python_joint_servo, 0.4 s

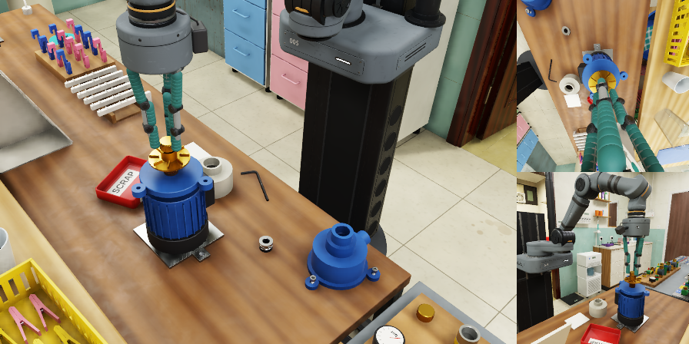R joints -22 20 31 78 -24 84 -143, 616 77 220, 1 1 -100, 86 50 1, 25. Torso joints 751. Base. Camera 1048 639 732, -58 -50 -64, -66 75 1
arm.servo_j([-0.392, 0.356, 0.533, 1.367, -0.415, 1.464, -2.488])
arm.gripper.move(0.025)
torso.move(0.751)
base.move(0.000, 0.000, 0.000)

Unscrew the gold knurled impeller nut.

arm.servo_j([-0.381, 0.339, 0.521, 1.386, -0.420, 1.451, -2.575])
arm.gripper.move(0.019)
